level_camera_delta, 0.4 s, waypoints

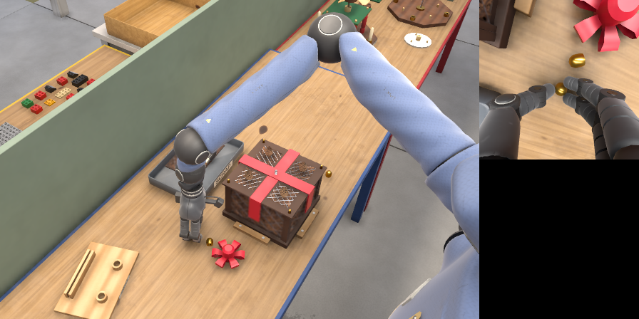R -106 1139 809, 0 100 -1, -21 -1 -98, 12, tips 0 -18 176, 15 16 178, -15 17 178. Base. Camera 1161, 2 72 70, 100 -2 0

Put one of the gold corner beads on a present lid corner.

R500499500500500500488t500506498i500494498m500495498 B500500500
